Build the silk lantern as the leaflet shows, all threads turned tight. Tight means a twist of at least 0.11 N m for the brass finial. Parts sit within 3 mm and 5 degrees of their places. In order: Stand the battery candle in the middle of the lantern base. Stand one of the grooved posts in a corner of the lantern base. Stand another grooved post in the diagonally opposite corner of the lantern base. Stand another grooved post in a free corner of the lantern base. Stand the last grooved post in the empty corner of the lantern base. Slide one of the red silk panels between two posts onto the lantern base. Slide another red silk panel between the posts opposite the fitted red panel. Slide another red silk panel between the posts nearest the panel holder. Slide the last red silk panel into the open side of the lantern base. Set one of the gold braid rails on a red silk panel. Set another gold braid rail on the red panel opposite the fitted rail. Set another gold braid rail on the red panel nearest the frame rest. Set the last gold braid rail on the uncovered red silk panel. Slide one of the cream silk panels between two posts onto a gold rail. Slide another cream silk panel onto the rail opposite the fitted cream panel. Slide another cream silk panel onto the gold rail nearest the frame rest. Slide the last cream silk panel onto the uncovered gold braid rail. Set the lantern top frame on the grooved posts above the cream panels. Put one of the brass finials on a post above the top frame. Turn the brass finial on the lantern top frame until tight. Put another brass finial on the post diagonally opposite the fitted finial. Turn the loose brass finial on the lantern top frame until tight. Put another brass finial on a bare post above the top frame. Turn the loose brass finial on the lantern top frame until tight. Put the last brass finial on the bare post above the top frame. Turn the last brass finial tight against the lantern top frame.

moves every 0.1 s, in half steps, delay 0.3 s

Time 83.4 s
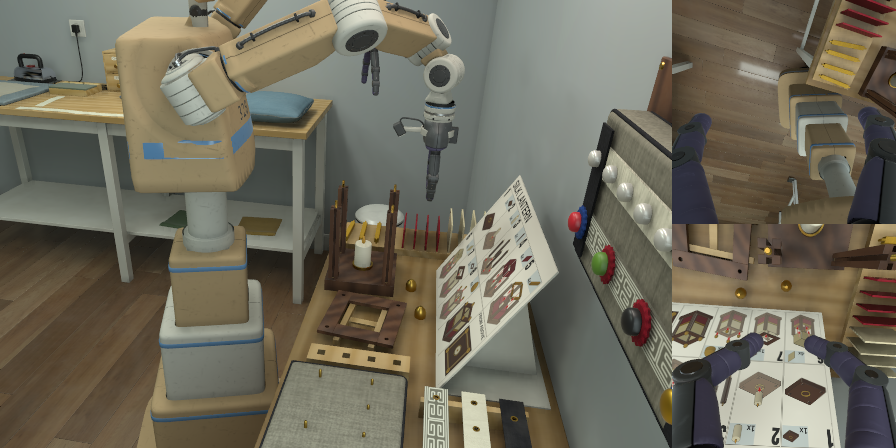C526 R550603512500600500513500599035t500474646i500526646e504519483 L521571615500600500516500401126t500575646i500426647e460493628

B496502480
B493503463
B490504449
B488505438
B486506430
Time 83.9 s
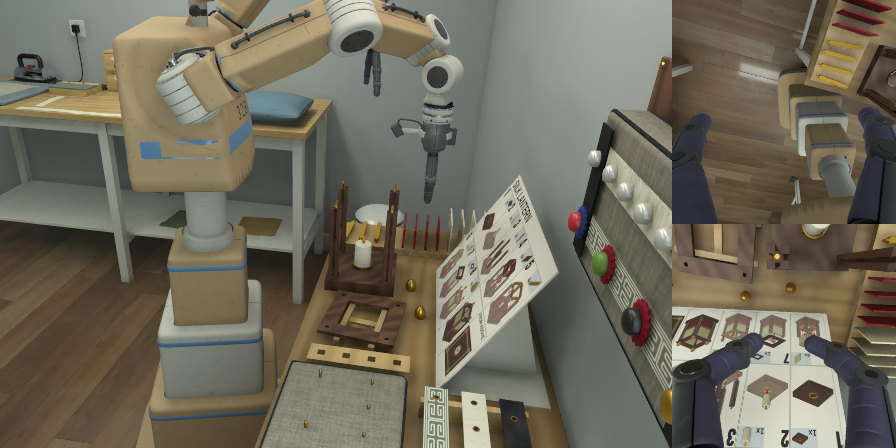C526 R546603506499600500518500598035t500474646i500526646e498519479 L523571611500600500511500401126t500575646i500426647e463493627

B486506426
B487506429
B488506434
R497498503 B489505446
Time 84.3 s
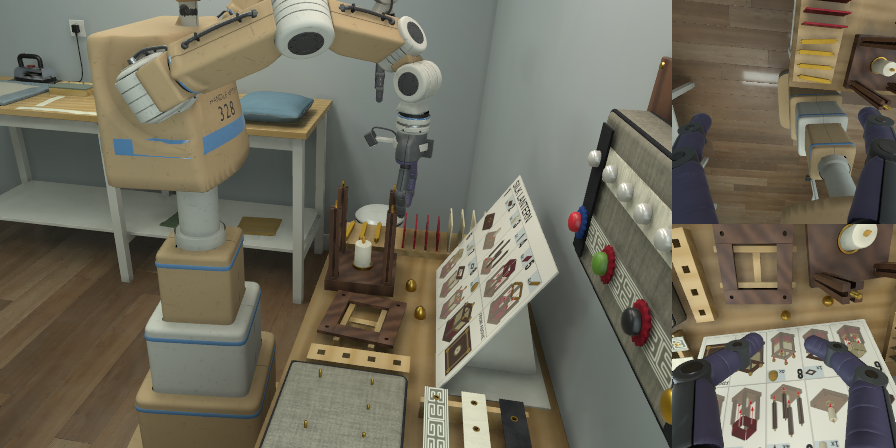C526 R529603484500600500537500593035t500474646i500526646e477519467 L526571591500600500492500400126t500575646i500426647e471493619

B492503459
B495502475
B499501487
B502501487
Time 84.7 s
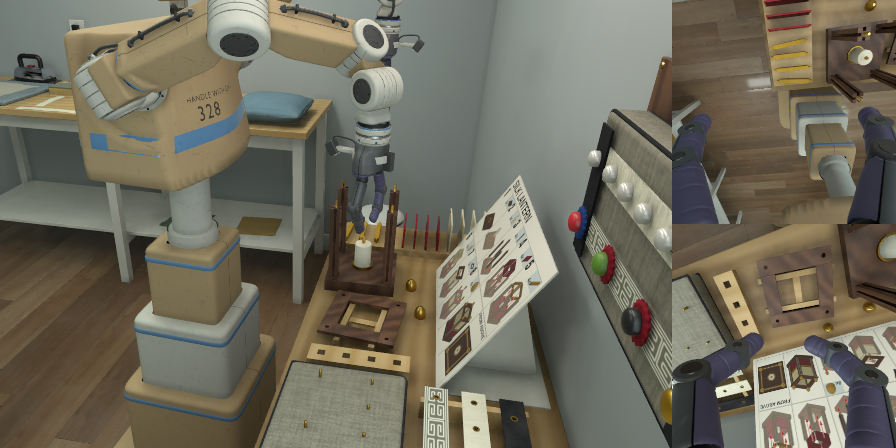C526 R512603470500600500551500586035t500474646i500526646e458519461 L527571575500600500476500403126t500575646i500426647e476493611

B506501474
B509502457
B512503443
B513504434
